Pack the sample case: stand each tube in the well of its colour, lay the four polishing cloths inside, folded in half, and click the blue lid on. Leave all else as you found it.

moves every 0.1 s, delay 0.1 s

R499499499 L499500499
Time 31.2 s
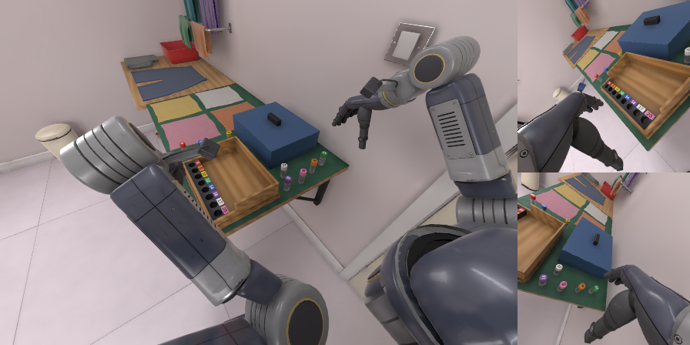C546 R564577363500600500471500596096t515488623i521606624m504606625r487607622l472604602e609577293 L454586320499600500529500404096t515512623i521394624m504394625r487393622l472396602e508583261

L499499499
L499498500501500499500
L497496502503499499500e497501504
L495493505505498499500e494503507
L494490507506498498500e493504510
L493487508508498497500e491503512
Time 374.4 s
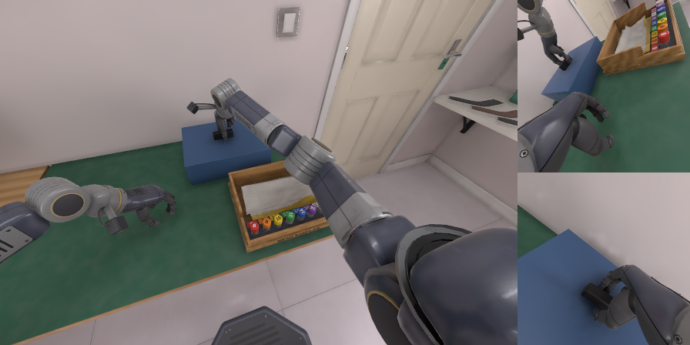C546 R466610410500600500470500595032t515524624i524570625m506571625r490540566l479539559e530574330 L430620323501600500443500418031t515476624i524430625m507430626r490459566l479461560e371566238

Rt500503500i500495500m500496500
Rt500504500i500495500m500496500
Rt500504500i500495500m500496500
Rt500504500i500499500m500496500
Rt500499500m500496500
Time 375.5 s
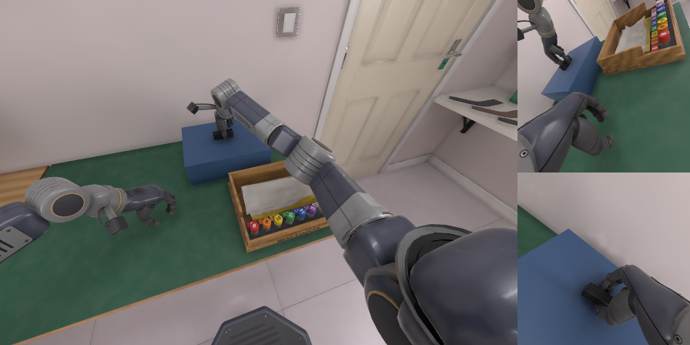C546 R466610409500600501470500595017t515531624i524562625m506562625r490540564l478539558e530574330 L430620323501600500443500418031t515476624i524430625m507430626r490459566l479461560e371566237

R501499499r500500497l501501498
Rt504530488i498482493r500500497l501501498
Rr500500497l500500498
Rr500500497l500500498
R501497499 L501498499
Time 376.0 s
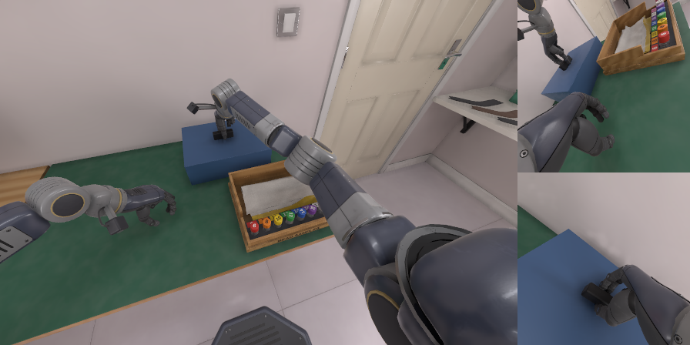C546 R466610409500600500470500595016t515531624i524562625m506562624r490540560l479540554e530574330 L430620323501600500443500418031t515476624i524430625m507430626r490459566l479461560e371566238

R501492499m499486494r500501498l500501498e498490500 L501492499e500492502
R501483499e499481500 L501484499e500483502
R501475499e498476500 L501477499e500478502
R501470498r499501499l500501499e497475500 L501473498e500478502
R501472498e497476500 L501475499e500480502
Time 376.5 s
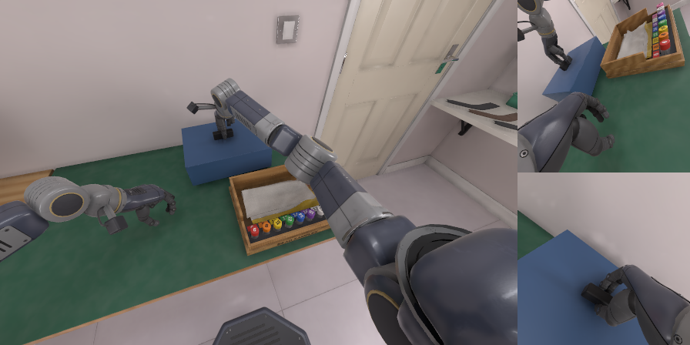C547 R466610409500600500470500595016t515531624i524561625m506562625r490541557l479541552e530573330 L430620323501600500443500418031t515476624i524430625m507430626r490459566l479461560e371565237

R501476498e497477500 L501478499e500481503
R501478499r500502499e497478500 L501479500e500480503
R501480499e497480500 L501481499e500482503
R501481498e497481499 L501482499e500484502
R501478498e497479499 L501480499e500481502
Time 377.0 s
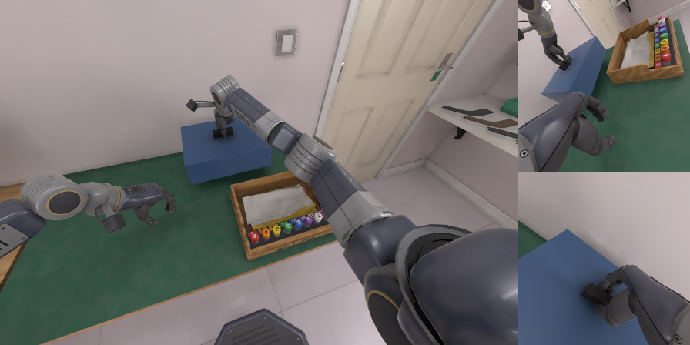C547 R466608409500600500470500595016t515531624i524561625m506562625r490543556l478542551e530573330 L430618323501600500443500418031t515476624i524430625m507430626r490459566l479461560e371565237

R502479499e498478499 L501481499e500480502
R502485499e498482499 L501487499e501484502
Re498492499 L501494499e500493502
R501498498
hold
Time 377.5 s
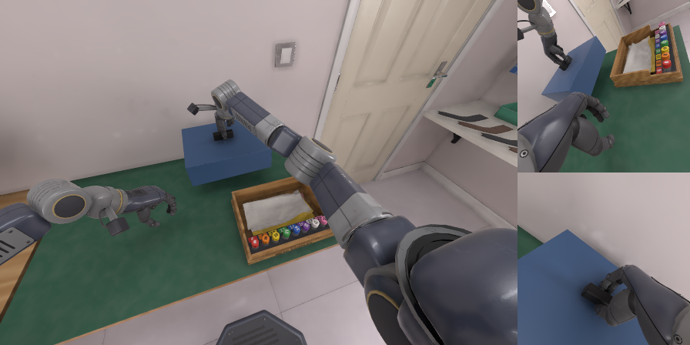C546 R466610409500600500470500595016t515531624i524561625m506562625r490543556l478542551e530573330 L430621323501600500443500418031t515476624i524430625m507430626r490459566l479461560e371566237

hold
hold
R505497495
R509497491
R513498487
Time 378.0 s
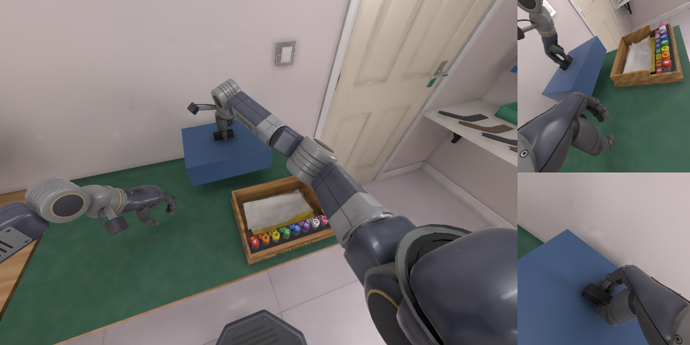C546 R467610408500600501470500595016t515531624i524561625m506562625r490543556l478542551e531574330 L430620323501600500443500418031t515476624i524430625m507430626r490459566l479461560e371565237

R516498483
R517498481
R517498481
R517498481e522509498
R517498481e521507498
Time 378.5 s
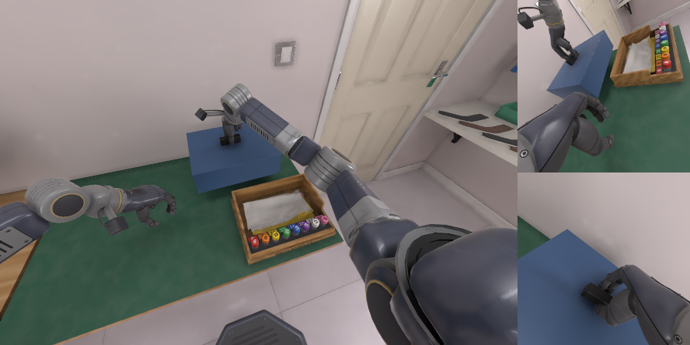C546 R475610399500600501470499595016t515531624i524561625m506562625r490543556l478542551e543581330 L430620323501600500443500418031t515476624i524430625m507430626r490459566l479461560e371565237

R517499481
R517498482
R517498482
R517498482
R517498481499501500500
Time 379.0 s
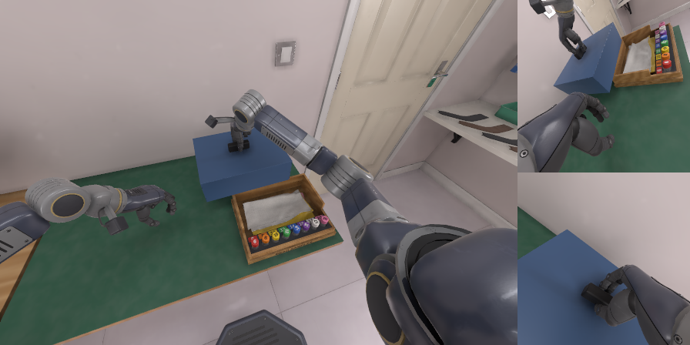C546 R483610390500600501470499595016t515531624i524561625m506562625r490543556l478542551e554587328 L430620323501600500443500418031t515476624i524430625m507430626r490459566l479461560e371565237

R517498481
R517498482e517506494
R517498482500500500500e517507493
R516498481e516507493
R516498481e515507492
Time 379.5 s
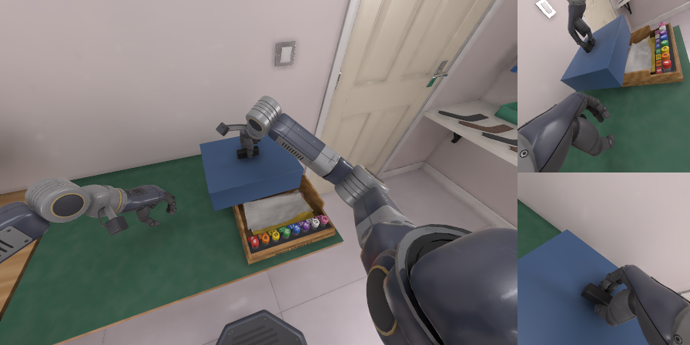C546 R492609380500600501471499596016t515531624i524561625m506562625r490543556l478542551e564591324 L430620323501600500443500418031t515476624i524430625m507430626r490459566l479461560e371565237

R516498482e514507492
R517498482e514507491
R517498482e514507491
R517498482i496481492m500487494e514506491
R516499481e513507490
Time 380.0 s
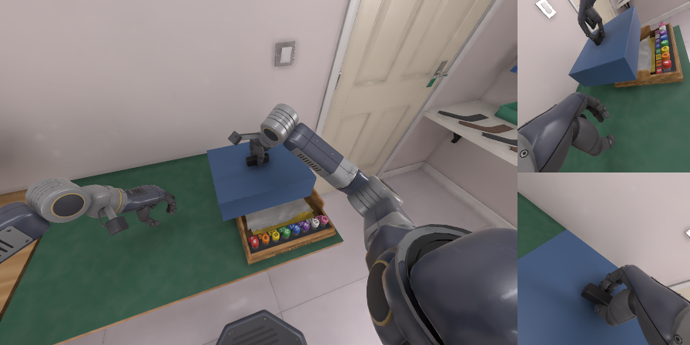C546 R501609370500600501471499596016t515531624i524561625m506562625r490543556l478542551e572596319 L430620323501600500443500418031t515476624i524430625m507430626r490459566l479461560e371565237

R516499481e514508489
R516498482500500500500e513507489
R516498482e512507489
R516498482e511507489
R517498482e512506488
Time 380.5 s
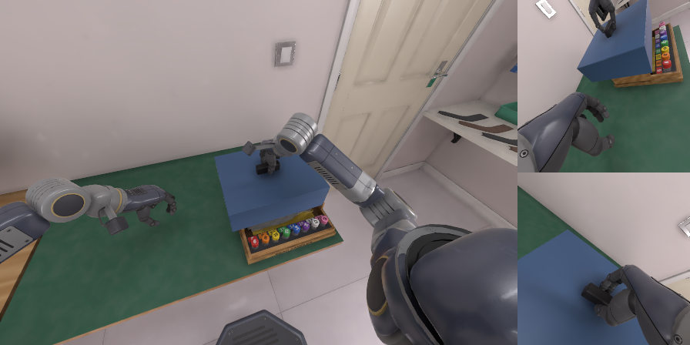C546 R509609361499600501471499596016t515531624i523561625m507562625r490543556l478542551e579600312 L430620323501600500443500418031t515476624i524430625m507430626r490459566l479461560e371565238

R517498481e512506487
R516498481e511507487
R516499481e511507486
R515500482e511507486
R513503485e509508486
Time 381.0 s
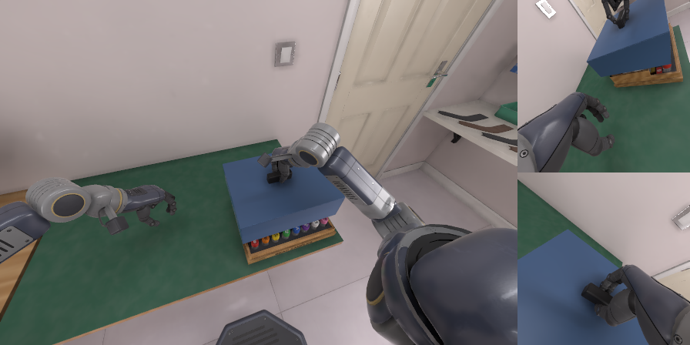C546 R518610351499600501471499596016t515531624i523561625m507562625r490543556l478542551e585604304 L430620323501600500443500418031t515476624i524430625m507430626r490459566l479461560e371566238

R510506488e506509486
R505507493500501501500e503507489
R501506497 L500500499
R500503499500500500500
hold
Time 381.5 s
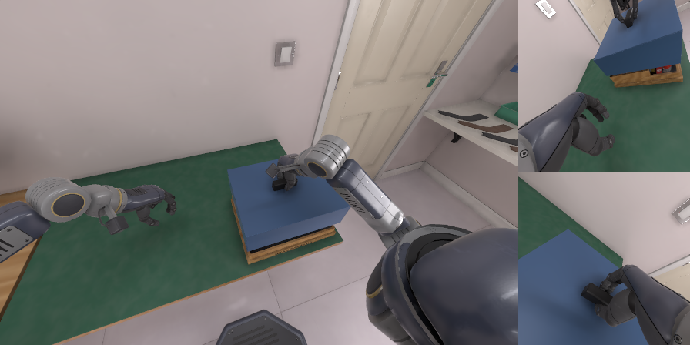C546 R521613347499600501472499596016t515531624i523561625m507562625r490543556l478542551e588608297 L430620323501600500443500418031t515476624i524430625m507430626r490459566l479461560e370565238

hold
hold
hold
hold
hold
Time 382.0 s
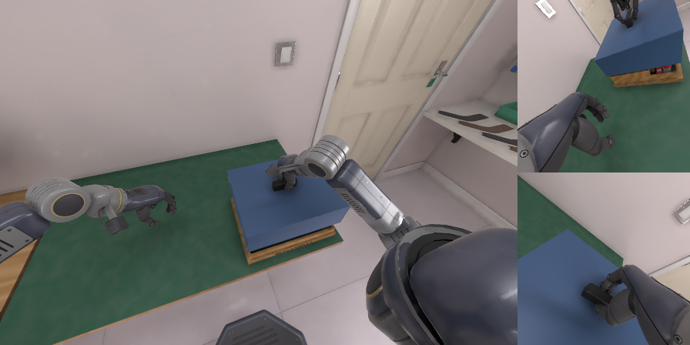C546 R521613347499600501472499596016t515531624i523561625m507562625r490543556l478542551e588608297 L430620323501600500443500418031t515476624i524430625m507430626r490459566l479461560e370565238

hold
hold
R499499498
R499500498
R500502499
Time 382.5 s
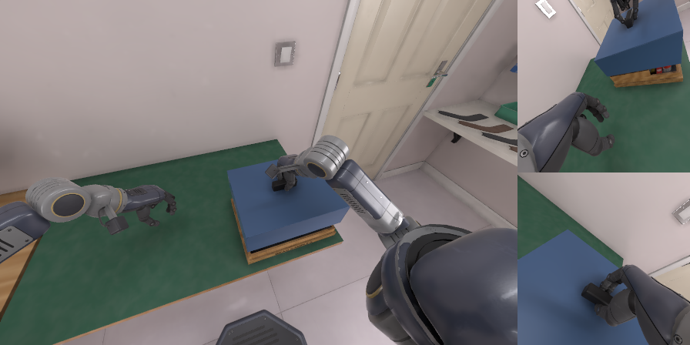C546 R521613347499600501472499596016t515531624i523561625m507562625r490543556l478542551e588608297 L430620323501600500443500418031t515476624i524430625m507430626r490459566l479461560e370565238

R500503499
R500504499
R501504499
R501504499499500500500
R500503498
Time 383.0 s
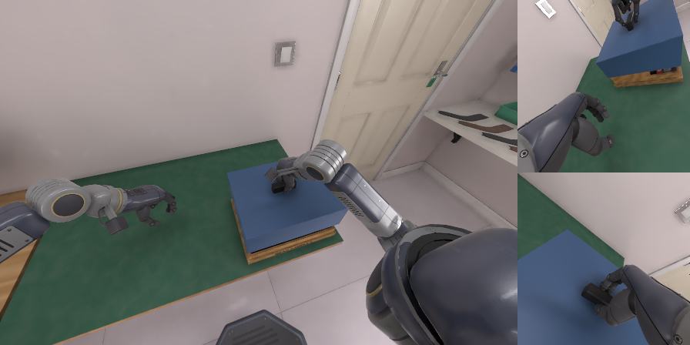C546 R521616347499600501472499596016t515531624i523561625m507562625r490543556l478542551e587610295 L430620323501600500443500418031t515476624i524430625m507430626r490459566l479461560e370565238

R500503498
R500504498
R501504498
R501504498
R501504498
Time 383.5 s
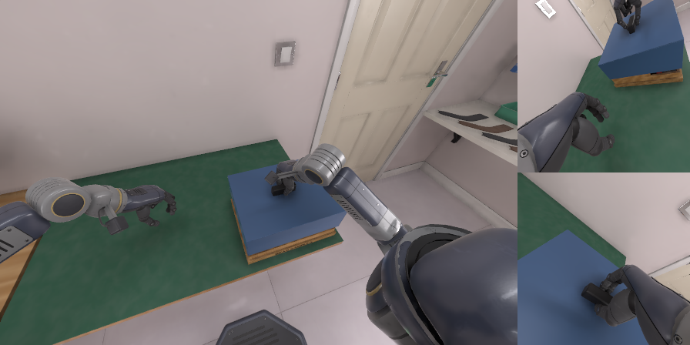C546 R521619347499600500472500596016t515531624i523561625m507562625r490543556l478542551e587612293 L430620323501600500443500418031t515476624i524430625m507430626r490459566l479461560e371565238

R500504499
R500503499
R501504499t505531487i498482493m499488495
R501504499
R500504499
